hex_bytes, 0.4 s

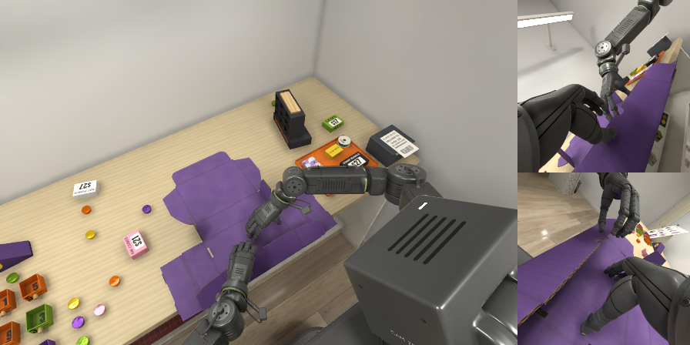R 9 853 435, -3 100 0, -83 -3 -55, 81, tips 13 -11 103, 18 89 104, 3 92 105, -11 90 102, -24 88 86. L -35 805 328, 12 79 60, -16 62 -77, 31, tips 12 -20 104, 18 -63 105, 3 -63 105, -10 -64 102, -23 -65 92. Base. Camera 865, -1 79 62, 100 2 0

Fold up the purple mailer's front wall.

7FA7FF80380080080014C8008008008008008008037F28038008008008008008009329DD66681F8D68DE856814821800800800800800800800800800800800800800800800800
